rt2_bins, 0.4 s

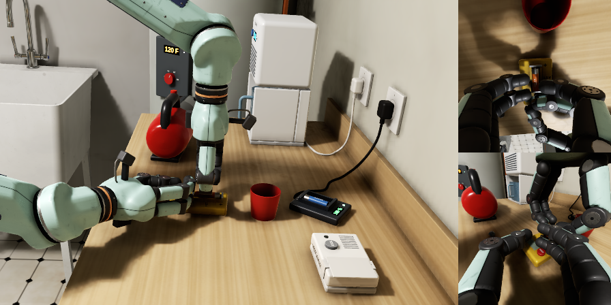R 377 685 43, -8 98 -18, 100 8 1, 7, tips 0 -16 177, 15 14 178, -15 13 177. L 416 726 45, 0 0 -100, 66 -75 0, 13, tips 0 18 158, 15 -17 160, -15 -17 160. Camera 982 137 460, -61 70 -38, 73 68 6

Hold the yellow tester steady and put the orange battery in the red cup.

0 129 128 122 128 128 128 247 128 128 128 128 128 128 128 130 129 130 128 115 128 128 126 233 128 128 128 128 128 128 128 128 128
